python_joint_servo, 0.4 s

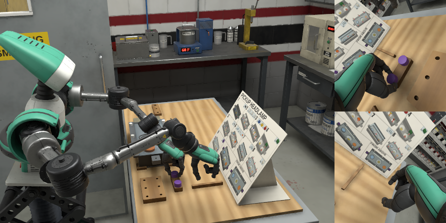R joints 105 69 -84 89 79 -65 22, 609 -382 136, 1 1 -100, 100 0 1, 22, tips 15 21 124, 16 73 126, 6 44 74, -10 40 66, -22 39 59. L joints 96 -5 -87 72 56 -67 53, 531 -214 46, 0 0 -100, -87 50 0, 11, tips 15 -29 124, 15 -66 125, 7 -43 66, -9 -40 58, -21 -40 53. Torso joints 209. Base. Camera 348 -1269 773, 14 91 -40, 99 -17 -3
right.servo_j([1.827, 1.203, -1.471, 1.555, 1.371, -1.133, 0.386])
right.gripper.move(0.022)
right.move_thumb(0.015, 0.021, 0.124)
right.move_index(0.016, 0.073, 0.126)
right.move_middle(0.006, 0.044, 0.074)
right.move_ring(-0.010, 0.040, 0.066)
right.move_little(-0.022, 0.039, 0.059)
left.servo_j([1.667, -0.094, -1.527, 1.256, 0.984, -1.172, 0.924])
left.gripper.move(0.011)
left.move_thumb(0.015, -0.029, 0.124)
left.move_index(0.015, -0.066, 0.125)
left.move_middle(0.007, -0.043, 0.066)
left.move_ring(-0.009, -0.040, 0.058)
left.move_little(-0.021, -0.040, 0.053)
torso.move(0.209)
base.move(0.000, 0.000, 0.000)

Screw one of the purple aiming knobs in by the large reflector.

right.servo_j([1.827, 1.203, -1.471, 1.555, 1.370, -1.134, 0.387])
right.move_index(0.015, 0.073, 0.126)
right.move_middle(0.006, 0.043, 0.074)
right.move_ring(-0.010, 0.041, 0.065)
right.move_little(-0.021, 0.039, 0.059)
left.servo_j([1.728, -0.079, -1.478, 1.276, 1.037, -1.230, 0.903])
left.gripper.move(0.000)
left.move_thumb(0.016, -0.041, 0.120)
left.move_index(0.017, -0.054, 0.121)
left.move_middle(0.007, -0.044, 0.063)
left.move_ring(-0.010, -0.041, 0.057)
left.move_little(-0.021, -0.040, 0.052)
